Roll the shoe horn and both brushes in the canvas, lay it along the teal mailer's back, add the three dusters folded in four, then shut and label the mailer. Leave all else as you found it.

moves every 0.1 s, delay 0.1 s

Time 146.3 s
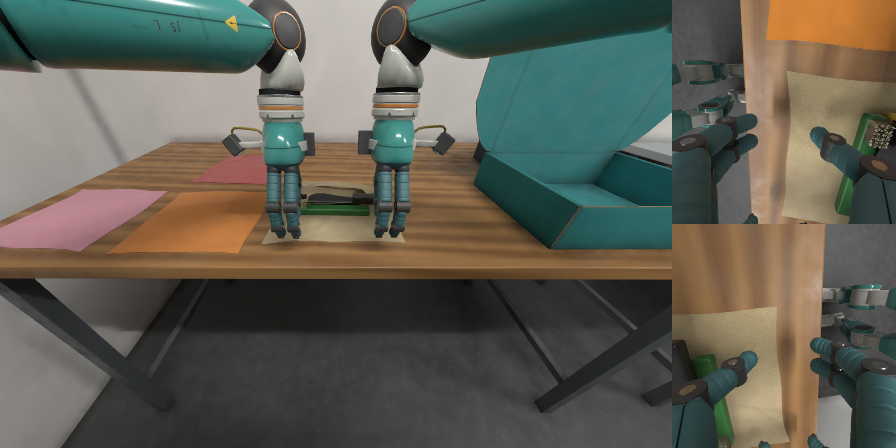C535 R521551325500599486499486401052t500465645i512534646m488534646e575480285 L482550327500599486501514599052t500535646i512466646m488466647e427488285 E500533

hold
hold
hold
hold
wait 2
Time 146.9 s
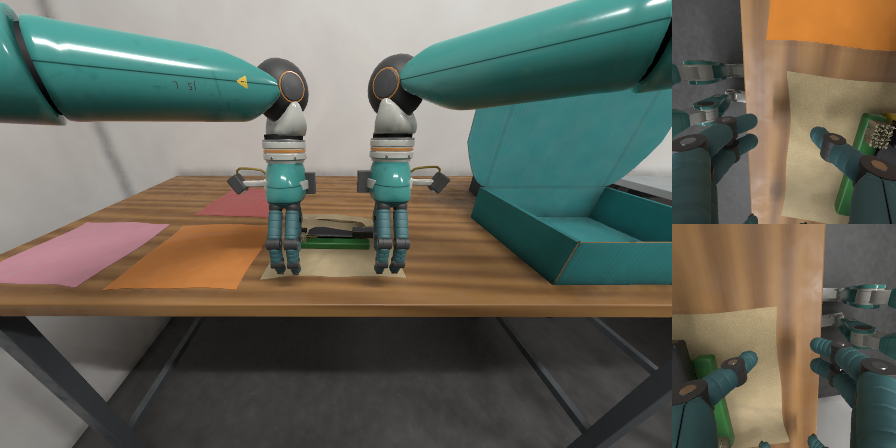C528 R519557324500599486500486401052t500465645i512534646m488534646e573486284 L480556325500599486500514599052t500535646i512466646m488466647e426493283 E500528

R500503500 L500503500
R499507499 L500507499
R499511499 L501511498
R500513499 L501512498
R500512499 L500511498
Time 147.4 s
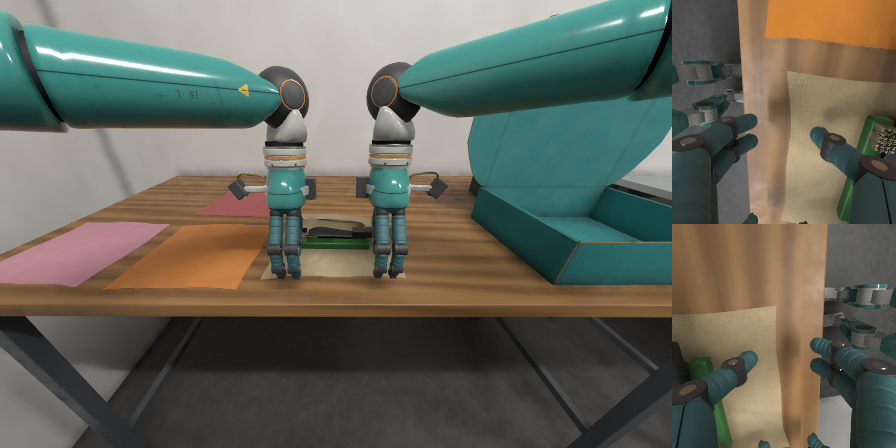C528 R518560323500599486500486401052t500465645i512534646m488534646e573488284 L480558325500599486500514599052t500535646i512466646m488466647e426495282 E500528

R499509499 L500508499
L500504499
hold
R500500500
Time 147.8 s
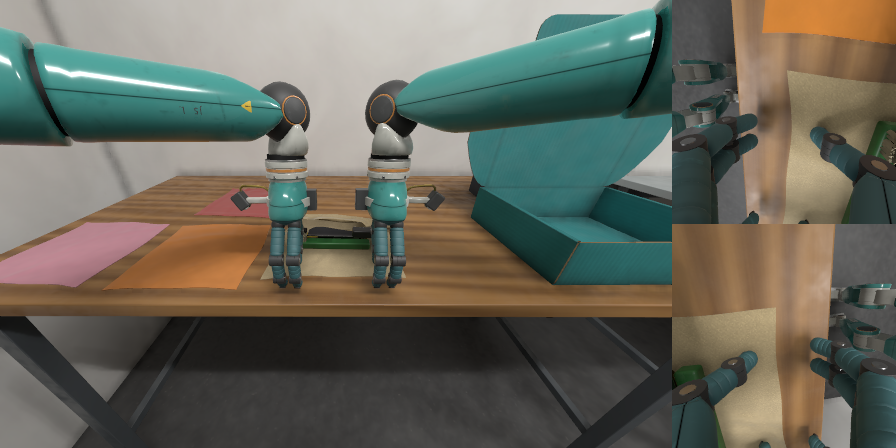C528 R518563323500599486500486401052t500465645i512534646m488534646e572490283 L480562324500599486500514599052t500535646i512466646m488466647e426496282 E500528

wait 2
R500501500 L500501501
hold
R500501500 L500502500
R500502500
